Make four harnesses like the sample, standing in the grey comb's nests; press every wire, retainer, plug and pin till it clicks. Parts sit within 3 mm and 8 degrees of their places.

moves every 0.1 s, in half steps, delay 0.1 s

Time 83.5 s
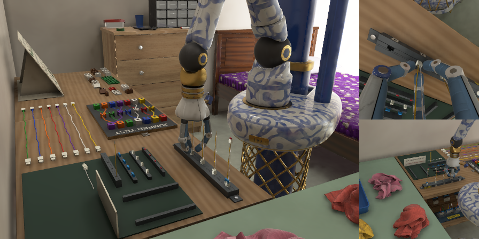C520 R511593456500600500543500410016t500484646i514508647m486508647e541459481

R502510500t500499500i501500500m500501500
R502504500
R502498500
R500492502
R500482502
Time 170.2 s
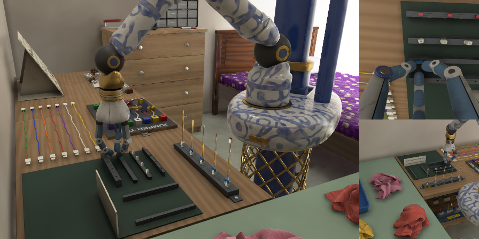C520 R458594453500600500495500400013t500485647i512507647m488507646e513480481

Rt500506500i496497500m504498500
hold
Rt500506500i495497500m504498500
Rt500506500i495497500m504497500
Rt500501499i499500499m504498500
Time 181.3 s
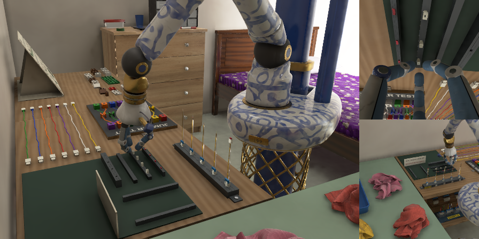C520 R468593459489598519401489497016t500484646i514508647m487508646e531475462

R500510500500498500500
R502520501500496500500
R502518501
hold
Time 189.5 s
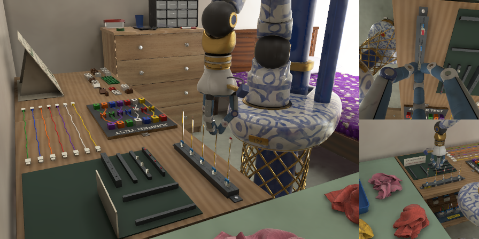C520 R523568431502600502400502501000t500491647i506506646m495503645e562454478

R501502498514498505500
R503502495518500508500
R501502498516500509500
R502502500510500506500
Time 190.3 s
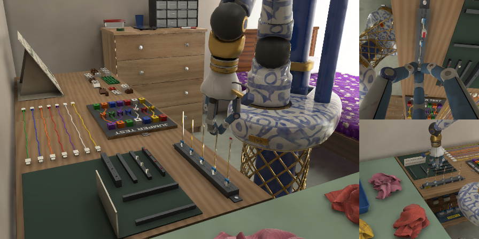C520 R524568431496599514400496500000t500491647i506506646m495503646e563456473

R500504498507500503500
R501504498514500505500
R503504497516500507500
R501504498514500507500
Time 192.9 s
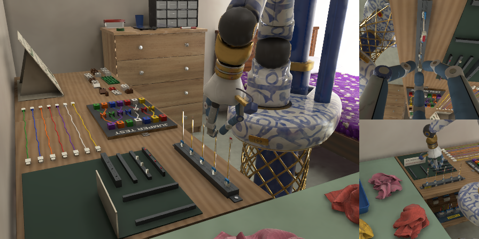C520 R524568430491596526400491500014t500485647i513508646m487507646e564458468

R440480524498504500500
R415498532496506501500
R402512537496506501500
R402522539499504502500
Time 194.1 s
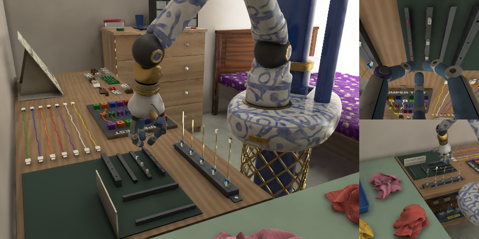C520 R477586449492597521401490509014t500485647i513508646m487508646e538471461

R487534505
hold
hold
hold
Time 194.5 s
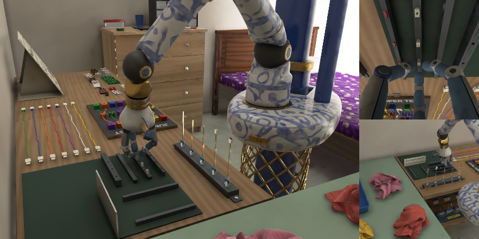C520 R473594451492598521401490510014t500485647i513508646m487508646e532476459

hold
hold
hold
hold
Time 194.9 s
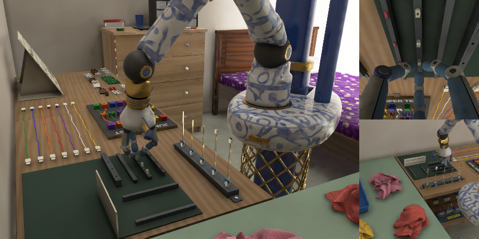C520 R473594451492598521401490510014t500485647i513508646m487508646e532476459

hold
hold
R500500500
R498510500500496502500
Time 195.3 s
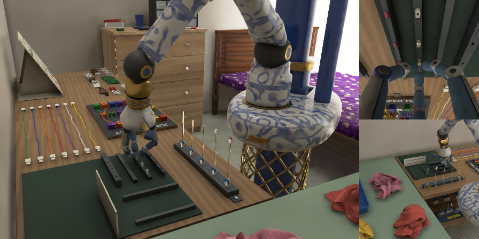C520 R473594450492598521401490510014t500485646i513508646m487508646e532476459

R498518500500494502500
R500514500500494502500
R500506502
hold
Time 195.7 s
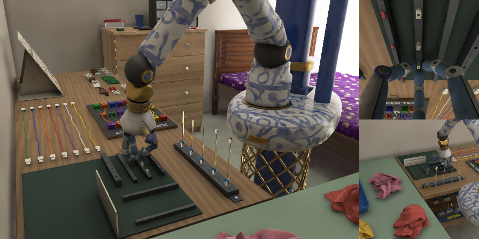C520 R472596451490597521401489507014t500485647i513508646m487508646e532477458

hold
hold
Rt500503500i498499500m502499500
Rt500505500i496498500m504498500
Rt500505500
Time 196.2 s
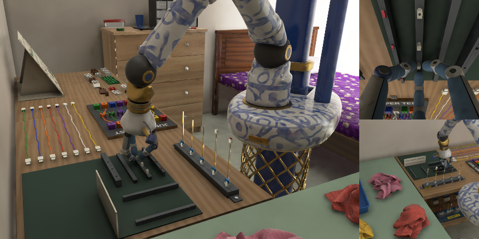C520 R472596451490597521401488507014t500485647i513507646m487507646e532477458

Rt500505500i496498500m504497500
Rt500505500i496498500m504497500
Rt500499500i501500500m504497500
Rm505498500
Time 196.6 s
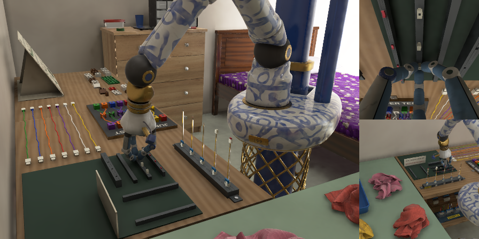C520 R472596451490597521401488507005t500491647i510507647m492505647e532477458

Rt500504498i496496498m503499498
Rt500507498i493495497m504498497
hold
hold
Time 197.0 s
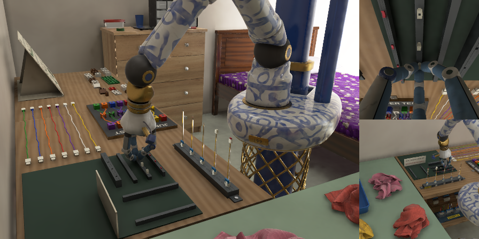C520 R472596451490597521401488507001t500491647i509506647m495503646e532477458

Rt500504498i496496497m501499499
R500498500
R500494500
R500488500
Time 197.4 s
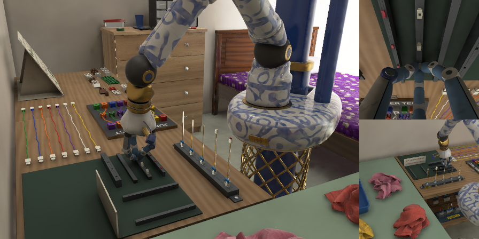C520 R472596451490597521401488507000t500492647i509507647m495503645e532477458

R500486500
R500486500
Ri496495498m501500500
hold
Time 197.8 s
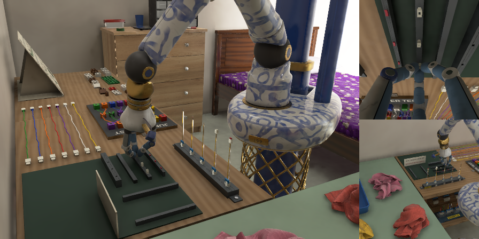C520 R472594451490597521401488507000t500492647i509507646m495503645e533476459

hold
R523472495495500497500
R549442489493500496500
R573428485490500494500
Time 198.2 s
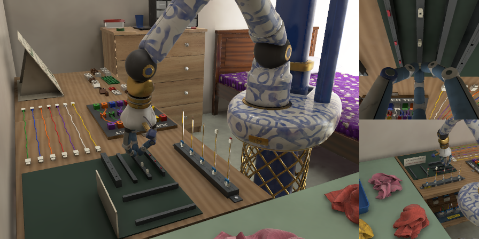C520 R474592450491598520401489507001t500492647i509507647m495503646e534474460

R584430480488500493500
R590430479488500491500t500505498i495495497
R594430480487500489500t500505497i494494496m502499499
R594430480487500489500
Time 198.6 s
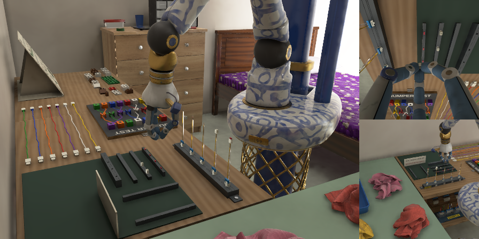C520 R491577446494599511400494507001t500492647i509507647m495503646e547461470

R590438481488498491500
R580464490492498494500
R564492502497500495500
R536504504
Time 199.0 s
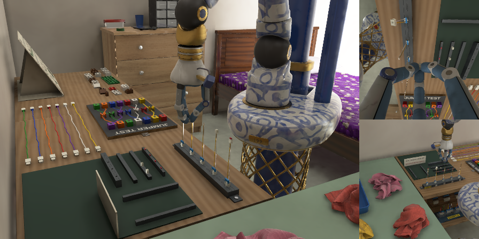C520 R509565442499600503400499506000t500492646i509506647m495503646e558453482

hold
R502500500
hold
hold
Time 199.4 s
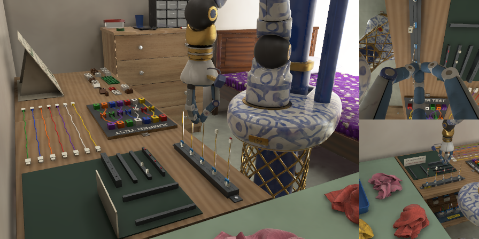C520 R514566443501600503400501507000t500492646i509506647m495503646e560453484

R507500503503500503500
R514500505504502507500
R518500506504502507500
R517500504504502507500
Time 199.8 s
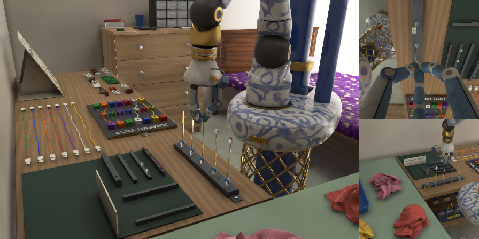C520 R516566444498600504400497508000t500492646i509506647m495503646e561452485

R511500504503502505500
R504500501
R500504500
R500508500
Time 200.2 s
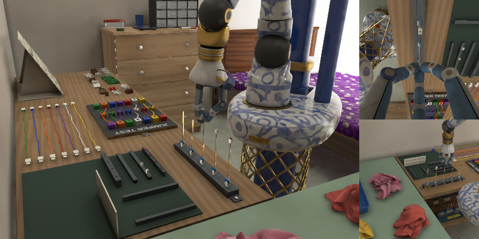C520 R517566444495600506401494508000t500492646i509506647m495503646e563452486

R500508500
hold
hold
hold
R500500500504500501500
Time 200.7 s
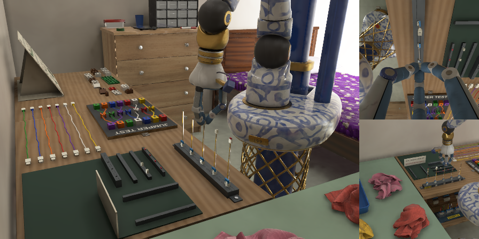C520 R517567444495600506401494508000t500492646i509506647m495503646e563452485

R500504500507500503500
R501506498507500503500
R502504500507500503500
R500502500505500503500
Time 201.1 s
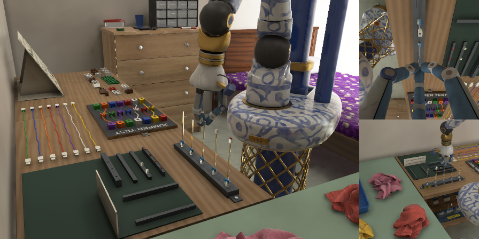C520 R518568444493599510401493508000t500492646i508506647m495503646e562452483

hold
hold
hold
R502502500507500503500
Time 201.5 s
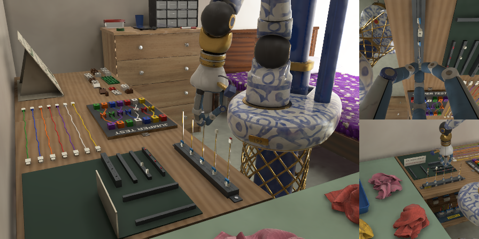C520 R517568444492599512401491508000t500492646i508507647m495503646e563453483

R502504500511500504500
R501504498509500504500
hold
hold
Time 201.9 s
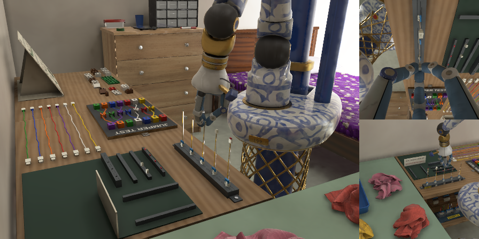C520 R518568444490598517401489507000t500492646i508507647m495503646e563453480

R501502498512500506500
R501504496521500510500
R501504496516500509500
hold
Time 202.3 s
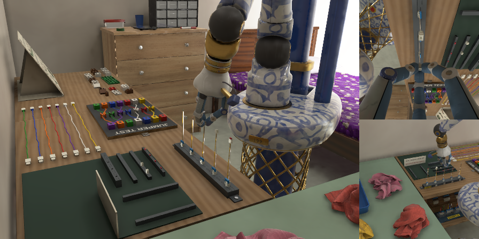C520 R518568444486596526402484506000t500492646i508507646m495503646e563454477

hold
R502502500502500500500
hold
hold
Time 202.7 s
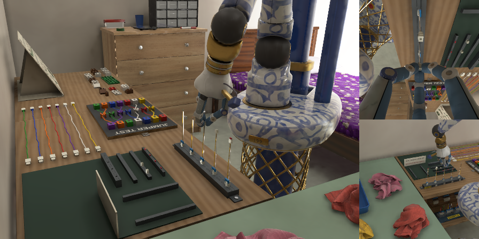C520 R518568444485595528402483506000t500492646i508507646m495503646e563455475

hold
R500500502t499503499i496495497
Rt500501500i499498500m501500500
Rt500499500i501500500m499500500
Ri501501500m499501500
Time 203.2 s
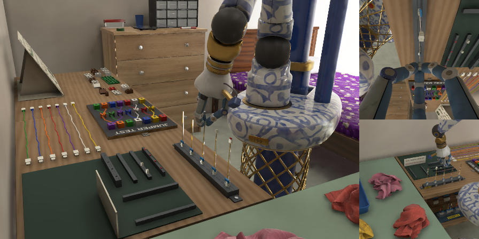C520 R518568444485595528402483506001t500491647i508507647m495504646e563455475

Rt500498500i502501500m498501500
Rt500498500m497502500
Rt500495500i505502500m494503500
Rt500495500i504501500
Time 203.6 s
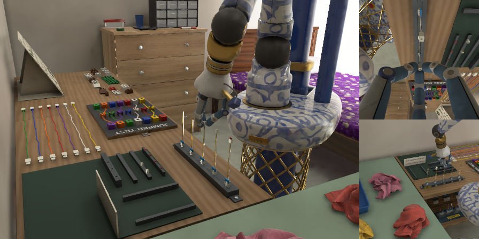C520 R518568444485595528402483506006t500489647i510508647m493505646e563455475

Ri502500500m495502501
Ri501499500
hold
Ri500499500m499501500
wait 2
R488476494
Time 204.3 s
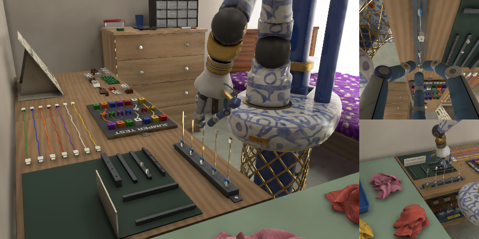C520 R518568444485595528402483506015t500485647i513508647m487508647e563455475

R471458488
R442468481498500499500
R419498478498502499500
R410534486498502499500
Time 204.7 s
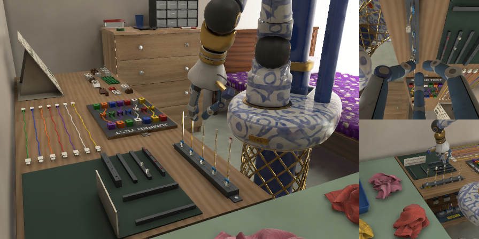C520 R512562442486595527402484506015t500485647i513508647m487508646e562455475

R418562499495502497500
R419576506493502497500
R419578506493504497500
R421578504493504497500
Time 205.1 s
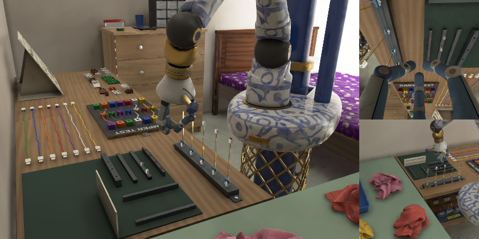C520 R494573441489596525401487509015t500485647i513508647m487508646e550463465

R423576506493502497500
R444570505
R464560502496502501500
R484536500
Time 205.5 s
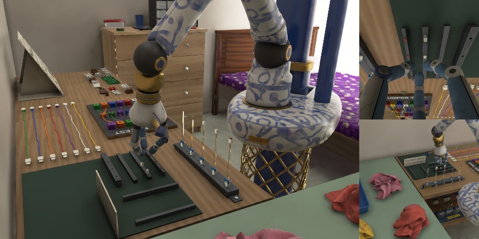C520 R479589442492597522401490511015t500485647i513508647m487508646e536474459

R496512501498500500500
hold
R500500500
R500502500
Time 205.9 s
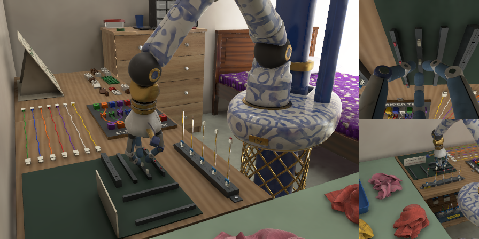C520 R477593442492597521401489512015t500485647i513508647m487508646e533476457

R498510500500498500500
R498518500500496500500
R498516500
hold
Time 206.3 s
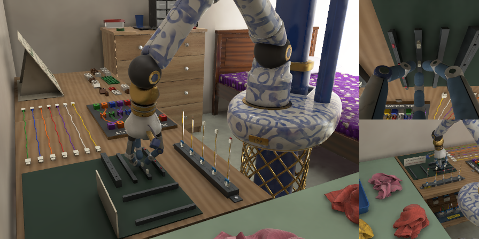C520 R477595442492597521401489510015t500485647i513508647m487508646e533478457

hold
hold
Rt500505500i495497500m504497500
hold
Rt500505500i495497500m504497500
